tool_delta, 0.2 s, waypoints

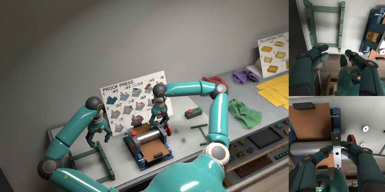R 77 1028 1025, 1 100 -2, 90 0 44, 18, tips 0 -18 145, 12 17 146, -12 17 146. L -215 956 838, 0 100 -1, 90 0 44, 42, tips 0 30 145, 12 -29 147, -12 -29 147. Base. Camera 1177, 0 63 78, 100 0 0

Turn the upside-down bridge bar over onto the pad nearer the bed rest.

R500500501500500500505t500497500i500503500m500503500 L500500500i500500500m500500500 B500500500
